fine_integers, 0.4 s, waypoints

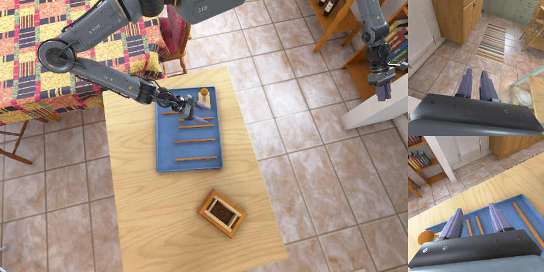R 360 -204 154, 47 65 -60, 81 -58 1, 57. L 662 561 155, 85 -6 -53, -6 -100 0, 20. Base. Camera 705 -388 1079, -27 14 -95, 46 89 0
36016,-20353,15366,-22170,-11492,-11172,5740,66213,56091,15497,27133,-853,15121,2028,0,0,0

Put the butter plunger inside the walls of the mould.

28258,-17206,15543,-18312,-15353,-9255,5740,66216,56107,15514,27134,-854,15132,2028,2,-1,-1
